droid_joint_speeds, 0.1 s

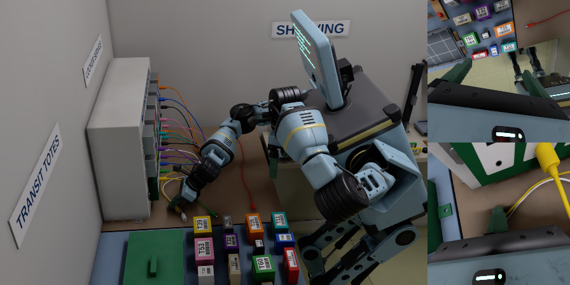R joints 109 4 -96 67 43 -70 82, 690 3 20, 65 -6 -76, -11 -99 -1, 0. L joints 149 49 -76 118 126 -111 49, 356 214 334, 0 -1 -100, -48 -88 1, 110. Torso joints 380. Base. Camera 626 1227 1056, -6 -84 -53, -100 8 -1

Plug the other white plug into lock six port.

[-0.02, 0.13, 0.00, 0.44, -0.11, -0.22, 0.24, 1.00, 0.00, 0.00, 0.00, 0.00, 0.00, 0.00, 0.00, 0.00, 0.000, 0.000, 0.000, 0.00]
